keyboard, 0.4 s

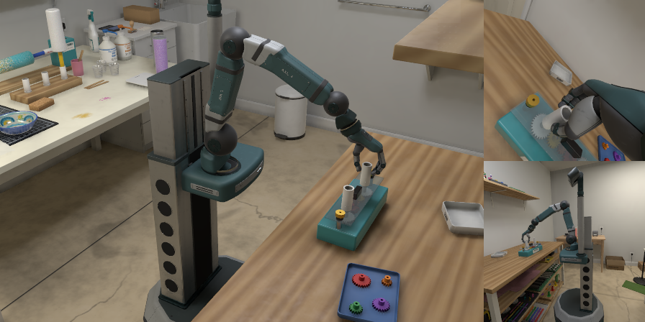R 392 777 1365, 0 100 0, 93 0 -37, 31, tips 15 24 124, 24 70 125, 6 69 126. Base. Camera 925, 0 48 88, 100 0 0

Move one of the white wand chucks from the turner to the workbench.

> f3 x24 thumb 4 28 -12 index -1 -12 -5 middle 0 -12 -7
